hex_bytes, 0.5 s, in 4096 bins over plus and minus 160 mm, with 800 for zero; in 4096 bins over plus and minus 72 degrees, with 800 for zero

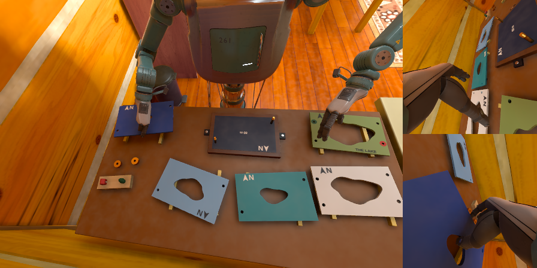R -336 650 378, -45 89 -7, 7 -4 -100, 37, tips 16 12 125, 16 83 125, 6 44 66. L 372 583 291, 6 89 -46, 79 24 57, 96, tips 15 12 123, 21 -106 124, 4 -106 125. Base. Camera 722, -11 89 45, 99 12 0

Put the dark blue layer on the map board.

7F07FE7DD800800800C5C7F98027F480080080080080D7DA800800800800800800000800800800800800800800800800800800800
